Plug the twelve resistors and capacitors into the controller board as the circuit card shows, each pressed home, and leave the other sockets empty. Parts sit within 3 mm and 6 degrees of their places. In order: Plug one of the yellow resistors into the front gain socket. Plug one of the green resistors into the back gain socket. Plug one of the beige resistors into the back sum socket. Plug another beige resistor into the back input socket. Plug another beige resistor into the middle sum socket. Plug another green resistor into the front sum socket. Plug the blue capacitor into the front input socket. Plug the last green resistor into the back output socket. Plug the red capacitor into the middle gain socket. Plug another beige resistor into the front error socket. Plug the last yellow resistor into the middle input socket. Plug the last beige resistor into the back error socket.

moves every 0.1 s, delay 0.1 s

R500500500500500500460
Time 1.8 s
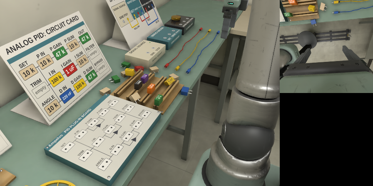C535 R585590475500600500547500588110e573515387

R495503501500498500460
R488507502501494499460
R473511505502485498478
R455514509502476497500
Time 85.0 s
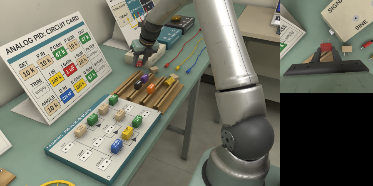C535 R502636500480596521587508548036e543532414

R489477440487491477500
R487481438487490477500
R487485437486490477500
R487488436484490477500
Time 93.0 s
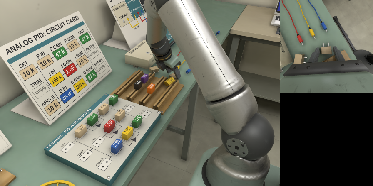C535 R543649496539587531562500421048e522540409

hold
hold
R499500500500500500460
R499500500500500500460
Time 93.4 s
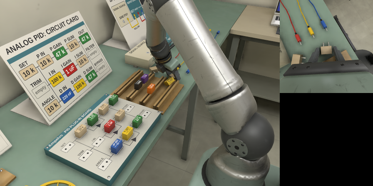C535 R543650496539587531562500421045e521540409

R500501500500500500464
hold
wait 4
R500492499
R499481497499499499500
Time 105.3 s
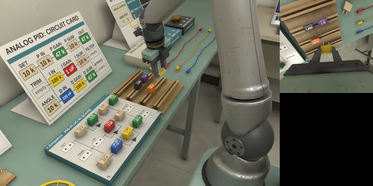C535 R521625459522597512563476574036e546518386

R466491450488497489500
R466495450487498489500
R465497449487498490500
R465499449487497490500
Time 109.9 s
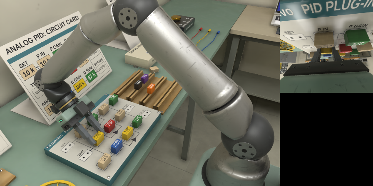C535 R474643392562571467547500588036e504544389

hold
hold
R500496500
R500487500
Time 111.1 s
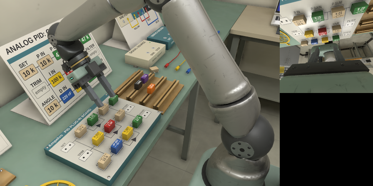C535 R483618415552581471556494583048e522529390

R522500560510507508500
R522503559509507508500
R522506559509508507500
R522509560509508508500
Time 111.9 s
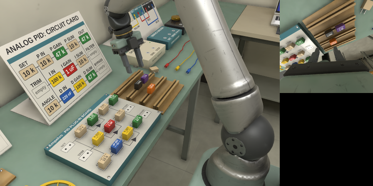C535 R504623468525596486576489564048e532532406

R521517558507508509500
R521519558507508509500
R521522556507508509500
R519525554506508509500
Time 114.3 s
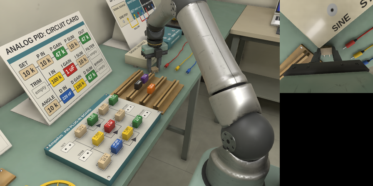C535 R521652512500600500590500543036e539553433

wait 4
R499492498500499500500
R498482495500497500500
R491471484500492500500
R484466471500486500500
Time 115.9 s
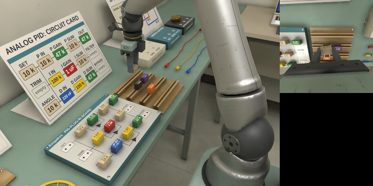C535 R495625465500600501529499596036e542524399

R470492446499474500500
R471493446500473500500
R471495446500473500500
R471497446500473499500
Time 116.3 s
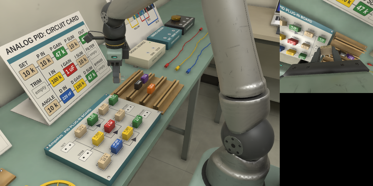C535 R481622441499600501487499599036e542520389

R471499445499473499500
R470501445499473500500
R471504446500473501500
R471507446500473500500
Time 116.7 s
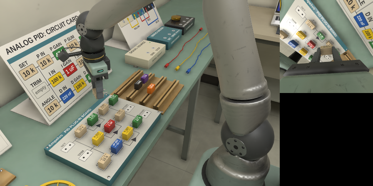C535 R468623416500600500448499585036e540519384

R471512446500474500500
R471517448499475500500
R475524453499477500500
R479530461500480501500
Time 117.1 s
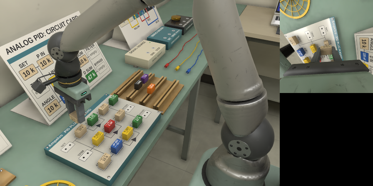C535 R455630394500600500419500559036e530523383

R486531474500487501500
R493528487500494500500
R497521496500497500500
R499513498
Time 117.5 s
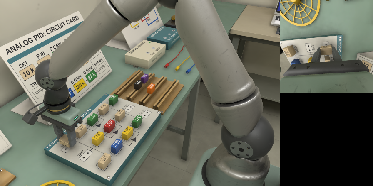C535 R451643386500600500412500547036e522528384

R500507499
R500503500500501500514
R500501501500500500511
hold
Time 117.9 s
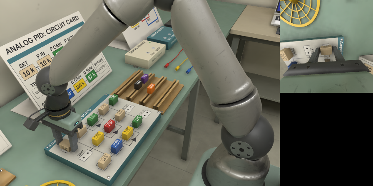C535 R451645386500600500412500547047e521528384

hold
hold
R500498500504501498500
R501497500509500495500
R501497500516500491500
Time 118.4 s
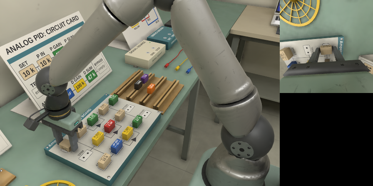C535 R451644386502600505412500547047e519529381

R501498501524500488500
R500498501529500485500
R500498501530500485500
R500499501527500487500
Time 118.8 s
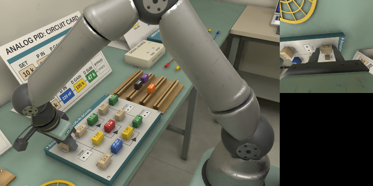C535 R451643386521589539412500547047e507535368

R500500500522500489500
R500501501514500493500
R500502501507500496500
hold
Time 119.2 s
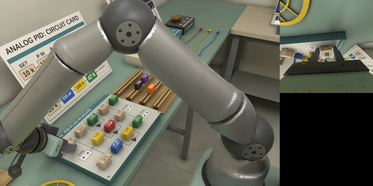C535 R451643387533572562412500547047e499542360

hold
hold
R501500500500500500460
R500500500500500500460
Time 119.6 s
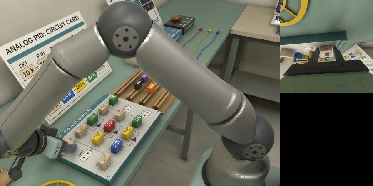C535 R451643387534570563412500547044e499543360

R500500500500500500464
hold
R500499500499500500500
R500493499496498498500
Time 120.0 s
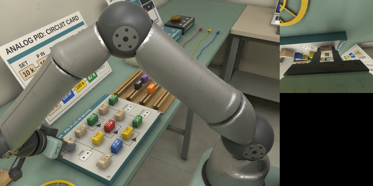C535 R451643387534571562412500547036e499542360

R500487500492495494500
R500487500483490487500
R500490499474486482500
R500492500470483481500
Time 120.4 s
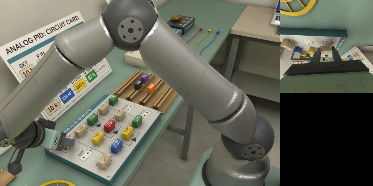C535 R451639387538577552409522534036e502540368

R499494500469482483500
R499496500469482485500
R500497499468481487500
R500497499467481489500
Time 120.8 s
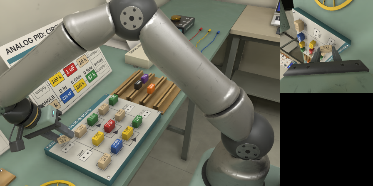C535 R451636386547585524414551491036e502543381

R500497500467481490500
R500499500467481492500
R500500500466481494500
R500501500465482496500
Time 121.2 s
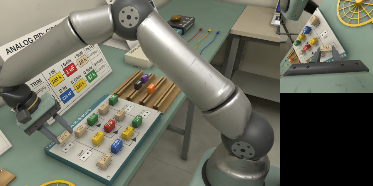C535 R451635386556583495431543442036e500550395

R500502500465483498500
R500503500469486500500
R500505499476489501500
R500505499486494500500
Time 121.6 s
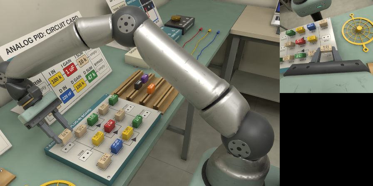C535 R451636386561573470449507414036e499561406

R500505500
R500504500
R500503500
hold
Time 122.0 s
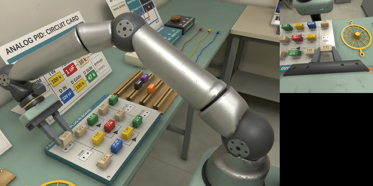C535 R451638386562571466452500412036e498563407

hold
hold
R500501500
R501503500499499500500
R501505500
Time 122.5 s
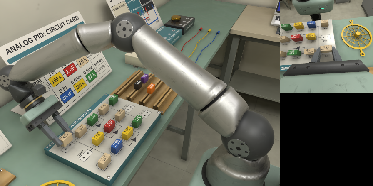C535 R451639386562571466453500412036e498563408

R500505500
R500506500
R500506500
R500506500
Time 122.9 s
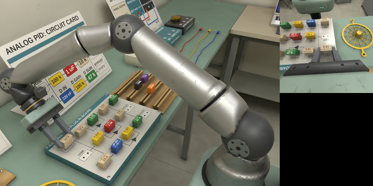C535 R451641386562570466453499412036e498564408

R500507500
R500507500
R500507500
R500509500
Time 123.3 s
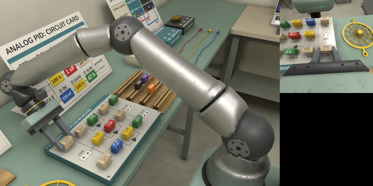C535 R451643386563570466453499412036e497566408

R500510500
R500508500
hold
hold
R500503500
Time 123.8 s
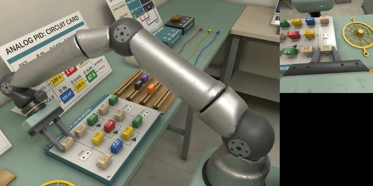C535 R451643386563570466453499412036e497566408

R500499500
hold
R500498500
hold
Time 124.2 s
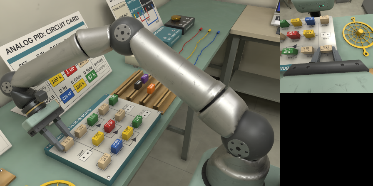C535 R451643386562571467453499412036e497565408

hold
R500500500
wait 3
R500500500500500500514
R500500500500500500512
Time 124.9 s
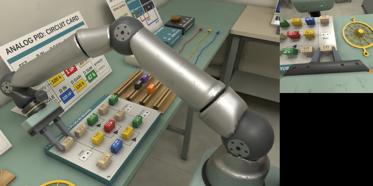C535 R451643386562571466453499412049e497565408

hold
hold
R500496500
R500487500
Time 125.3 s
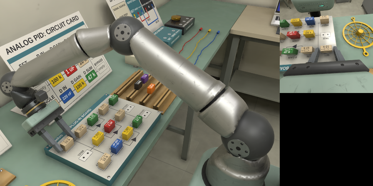C535 R451643386562571466453499412048e497565408

R500473500502500503500
R500457500505500510500
R500449500508500516500
R501452500511500520500
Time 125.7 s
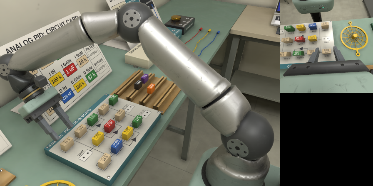C535 R451625386552581472453499412048e507550405

R500463500510500519532
R500475500506500512500
R499486501503500506500
R500494500
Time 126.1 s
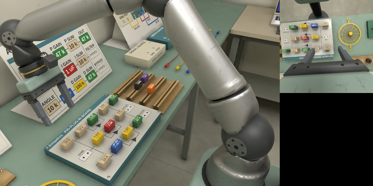C535 R451613386534592482453500412080e519536399

hold
hold
hold
hold
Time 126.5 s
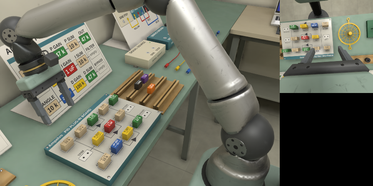C535 R451613386534592482453500412080e519536399

hold
hold
hold
hold
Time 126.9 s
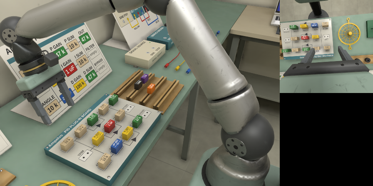C535 R451613386534592482453500412080e519536399

hold
hold
hold
hold
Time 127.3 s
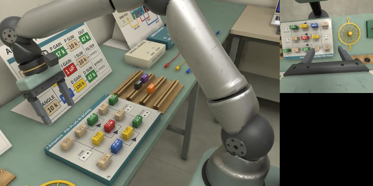C535 R451613386534592482453500412080e519536399

done
